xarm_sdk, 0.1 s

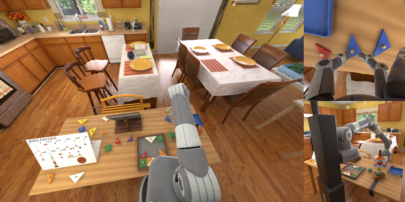R 700 -50 67, -3 5 -100, -41 91 6, 23, tips 0 -24 176, 30 125 157, 0 22 178, -30 124 157. Base. Camera 19 164 993, 66 7 -75, 11 -99 0
arm.set_servo_cartesian([700.2, -50.0, 66.5, 176.4, -0.5, -155.4])
arm.set_gripper_position(128)
arm.move_thumb(0.0, -24.1, 175.9)
arm.move_index(30.3, 124.8, 156.9)
arm.move_middle(0.0, 22.0, 178.2)
arm.move_ring(-30.3, 124.4, 156.9)
base.move(0.0, 0.0, 0.0)

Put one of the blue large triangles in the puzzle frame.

arm.set_servo_cartesian([704.8, -53.5, 61.4, 176.5, 0.0, -153.9])
arm.set_gripper_position(131)
arm.move_thumb(0.0, -24.0, 175.9)
arm.move_index(30.3, 124.0, 157.4)
arm.move_middle(0.0, 21.5, 178.1)
arm.move_ring(-30.3, 123.9, 157.5)
base.move(0.2, 0.0, 0.0)
